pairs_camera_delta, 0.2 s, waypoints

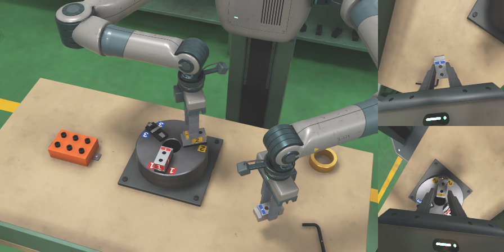R 7 4 1332, 0 67 75, 22 73 -65, 44. L 205 212 1212, 1 67 75, -33 -70 63, 32. Base. Camera 1137, -1 -67 -75

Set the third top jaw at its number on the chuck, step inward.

R: position x=-39 y=-16 z=-4 rotation rx=+0.1 ry=+0.2 rz=-0.2 | L: position x=-33 y=-56 z=-19 rotation rx=+0.0 ry=-8.1 rz=-9.0 grip=-11 | base forward=+0 left=+0 turn_left=+0.0
